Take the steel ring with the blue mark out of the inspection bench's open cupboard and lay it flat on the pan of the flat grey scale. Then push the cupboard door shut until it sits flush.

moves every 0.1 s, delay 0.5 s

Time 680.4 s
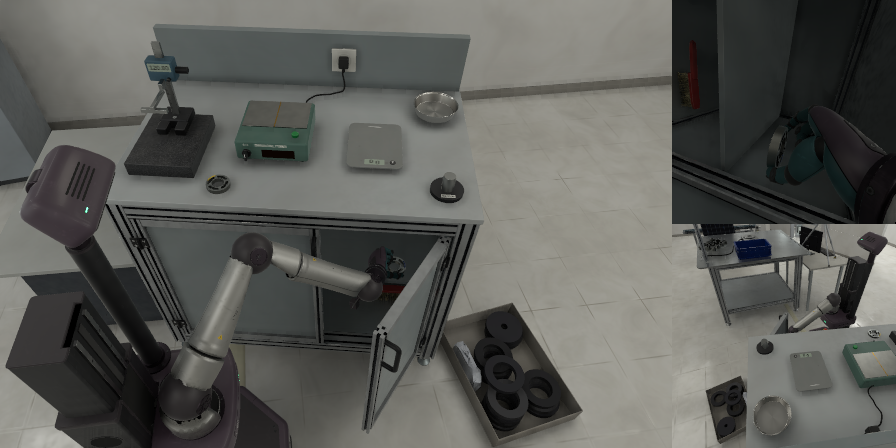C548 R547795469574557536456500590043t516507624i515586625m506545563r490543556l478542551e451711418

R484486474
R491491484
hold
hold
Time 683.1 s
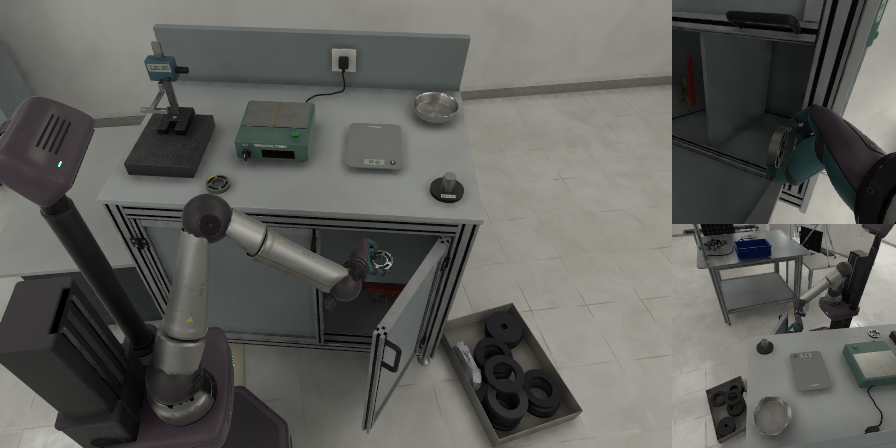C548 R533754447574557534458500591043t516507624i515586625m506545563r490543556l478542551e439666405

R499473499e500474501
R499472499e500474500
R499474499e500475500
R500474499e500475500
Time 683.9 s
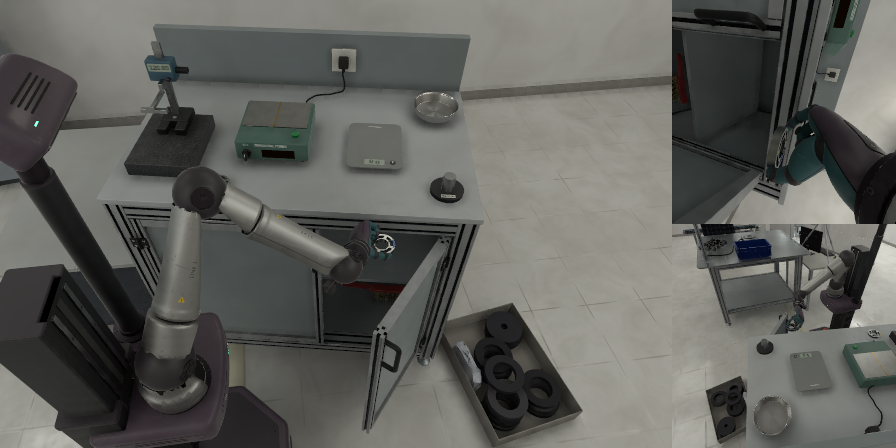C548 R533737447574557534458500591043t516507624i515586625m506545563r490543556l478542551e439649406

R499485499e502484503
Re501491502
Rt499520498i502480498
hold
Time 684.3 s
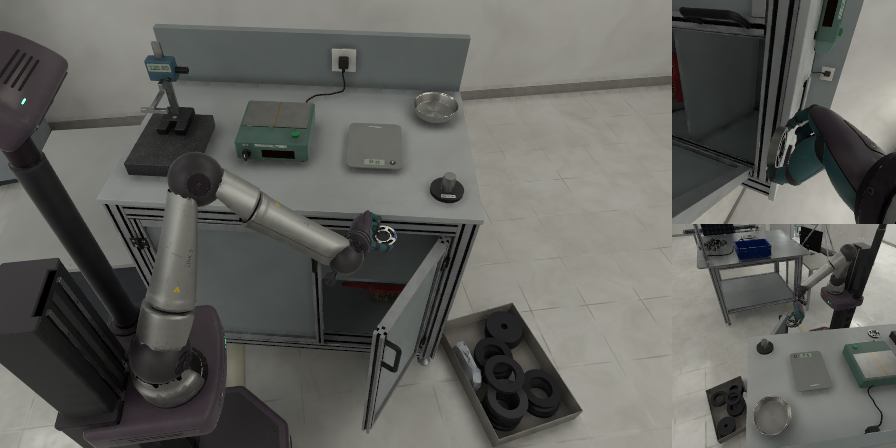C548 R533728447574557534458500591043t516507624i515586625m506545563r490543556l478542551e439640406

hold
R500492505500497500500
R501487514500494500500
R502481526500491500500
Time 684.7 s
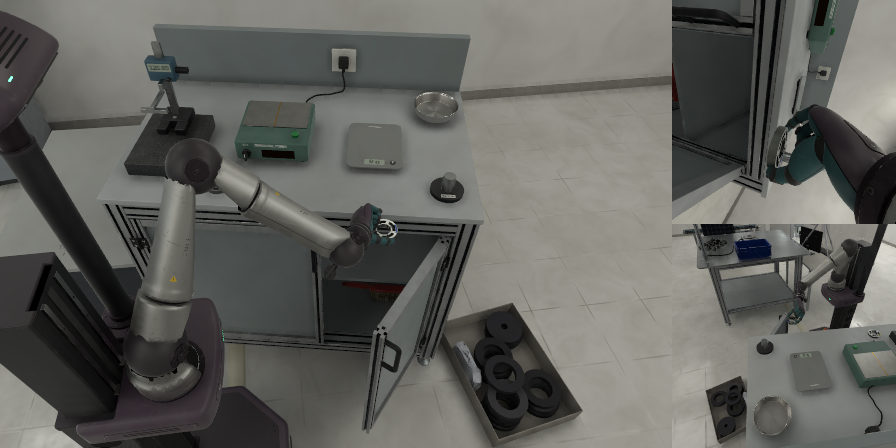C548 R533724447574557534458500591043t516507624i515586625m506545563r490543556l478542551e440636407

R501478536500490500500
R500477546500491500500
R497478554500492500500
R495482559e496511515
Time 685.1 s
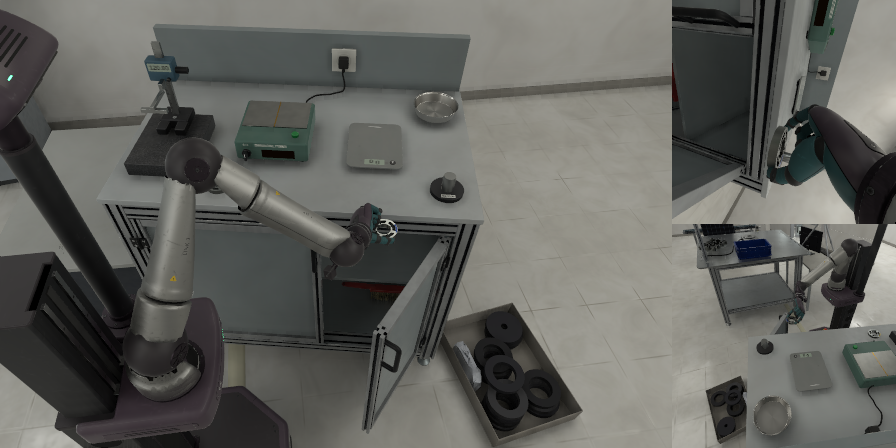C548 R533723448574557535457500590043t515507624i516585625m506545563r490543556l478542551e440636406

R494484561501497500500e494513518
R492487562t501520499
R492489561
R491492562500501499500
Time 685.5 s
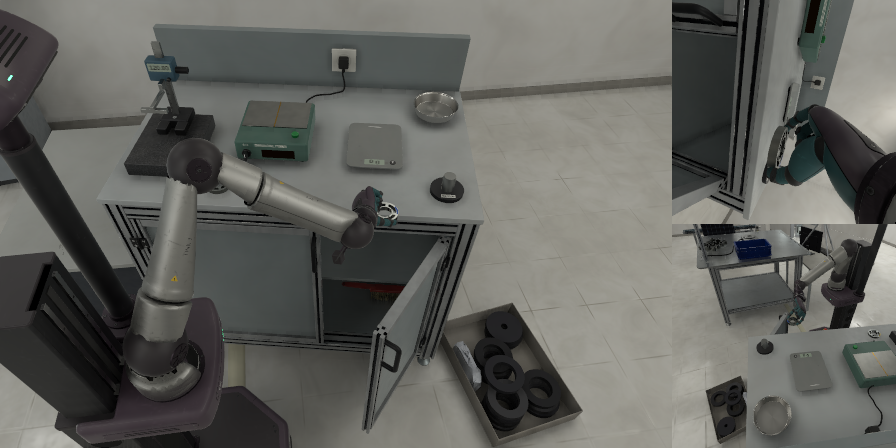C548 R534716461570558543447500585043t515507624i516585625m506545563r490543556l478542551e440637408

R490494562500503499500
R489496563500504499500
R490498562501504500500
R491501562501504500500
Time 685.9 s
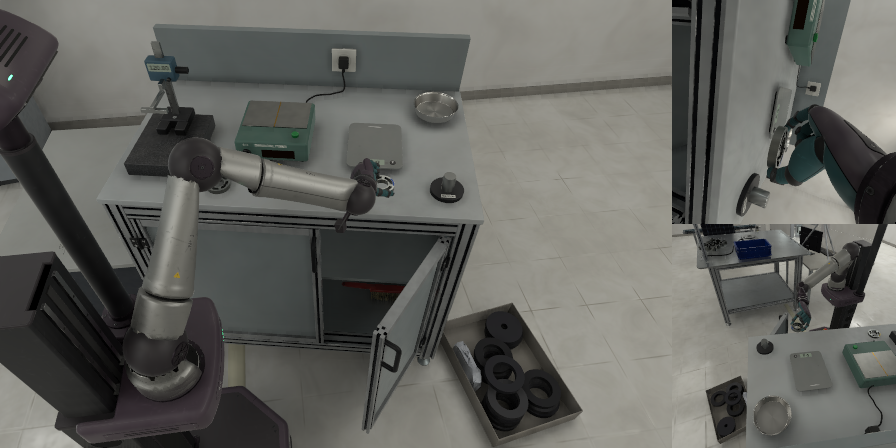C548 R532712482568558546444500583043t515507624i516585625m506545563r490543556l478542551e439642414

R493504562501504500500
R496510560500504500500
R499515557500504501500
R502521546t502520498
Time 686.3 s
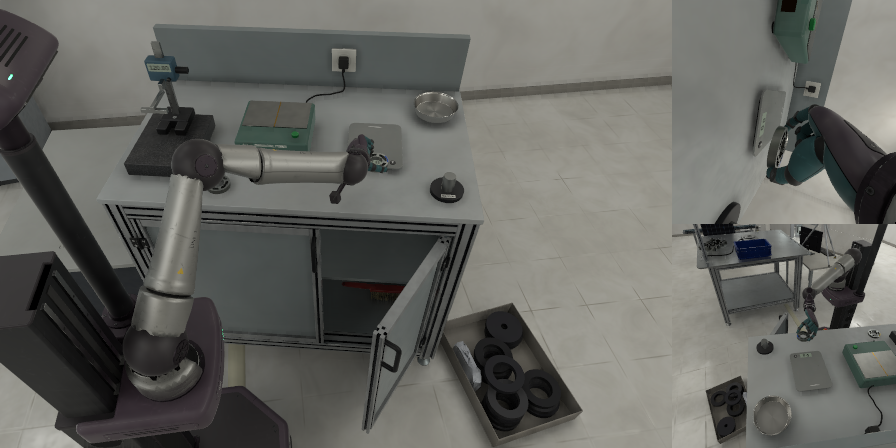C548 R529710504569558543447501585044t515507624i516585625m506545563r490543556l478542551e437649421

R505524535500502501500
R506522521500501501500
R506518511
R504510503
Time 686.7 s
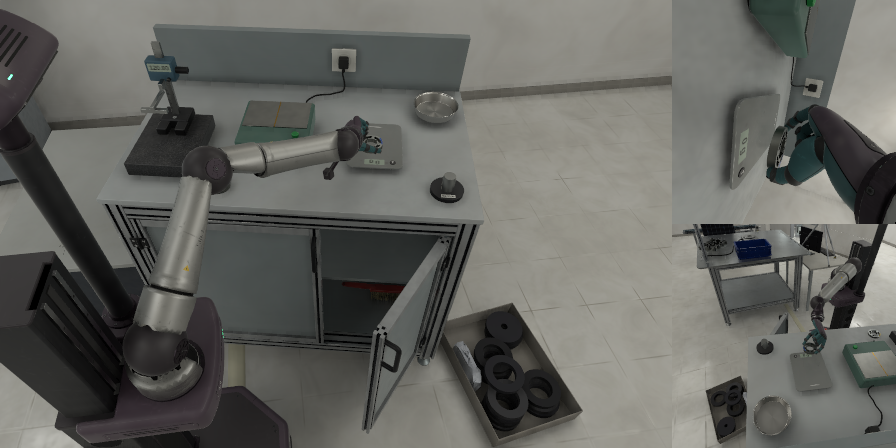C548 R527713525571559540450500587044t515507624i516585625m506545563r490543556l478542551e440662429

R501504500
hold
hold
hold
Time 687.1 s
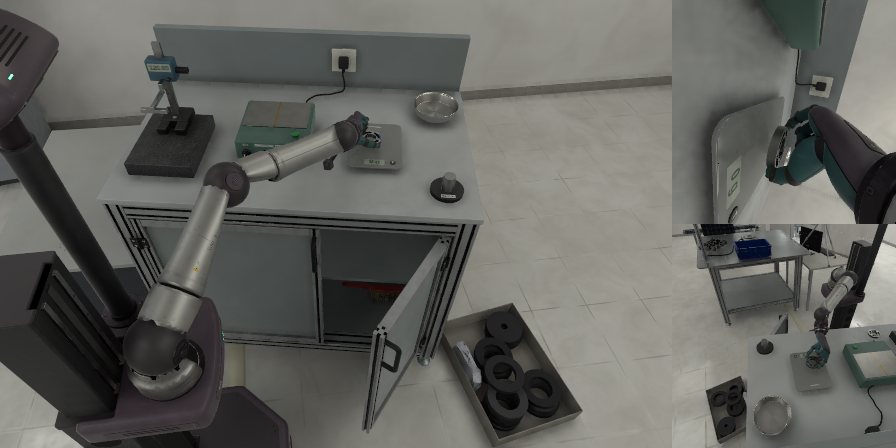C548 R529721537570560538453500588043t517507624i516585625m506545563r490543556l478542551e446675433

R500501498
R499503499
R499505499
R499505499
